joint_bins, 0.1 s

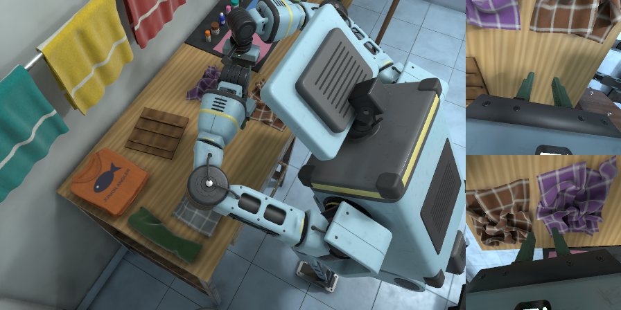R joints 139 27 -83 81 98 -104 -45, 587 -145 899, -1 0 -100, 98 20 -1, 34. L joints 141 17 -86 94 104 -97 -10, 502 30 886, -1 0 -100, -100 -3 1, 36. Torso joints 232. Base. Camera 180 563 1811, 26 -40 -88, -86 -51 -2

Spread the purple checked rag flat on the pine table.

126 130 128 124 126 128 117 86 127 119 128 111 126 127 123 83 128 128 128 128
